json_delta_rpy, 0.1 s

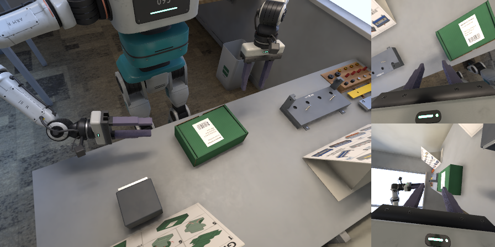R 422 -198 179, 35 93 -14, -5 -13 -99, 60. L 439 229 202, 17 0 -99, -34 -94 -6, 60. Base. Camera 777 -290 749, -46 31 -83, 49 87 6

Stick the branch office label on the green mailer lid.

{"done": true}
